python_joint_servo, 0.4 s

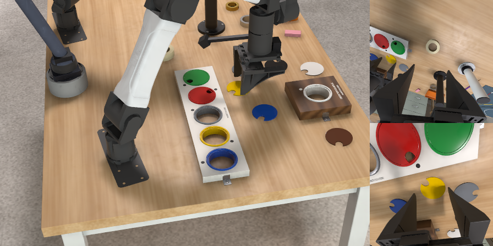R joints 15 31 87 64 90 28, 397 -188 24, -3 -1 -100, 22 98 -2, 75. L joints 45 10 80 80 90 44, 265 51 175, 12 -11 -99, 4 99 -11, 75. Camera -92 -1248 889, 23 72 -65, 94 -34 -5
right.servo_j([0.266, 0.547, 1.517, 1.112, 1.575, 0.485])
right.gripper.move(0.075)
left.servo_j([0.791, 0.182, 1.403, 1.394, 1.575, 0.760])
left.gripper.move(0.075)

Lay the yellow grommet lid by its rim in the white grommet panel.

right.servo_j([0.266, 0.547, 1.554, 1.060, 1.565, 0.512])
